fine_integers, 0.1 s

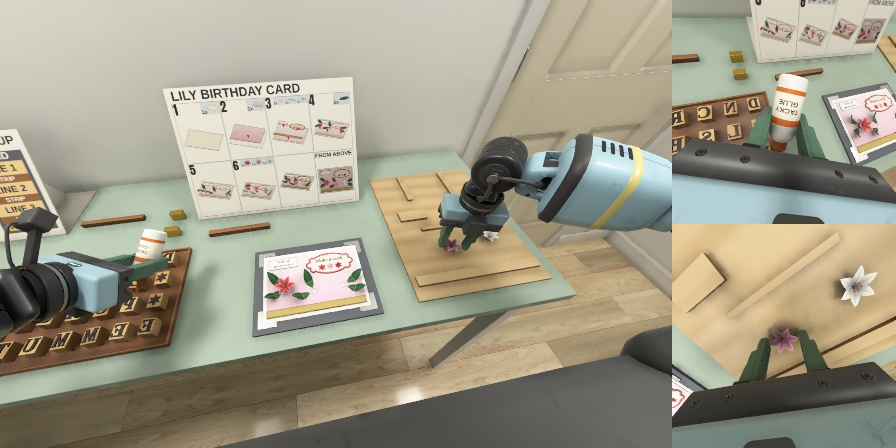R 484 -335 25, -1 0 -100, -34 -94 0, 40. L 487 261 109, 67 -33 -66, -43 -90 1, 33. Base. Head -10 49. Camera 199 -14 479, 64 -12 -76, -18 -98 0
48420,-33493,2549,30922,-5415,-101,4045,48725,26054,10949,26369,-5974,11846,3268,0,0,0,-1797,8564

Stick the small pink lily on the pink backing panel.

48419,-33492,2749,30925,-5412,-99,3800,48719,26052,10968,26365,-5974,11853,2336,7,-13,0,-1776,8567
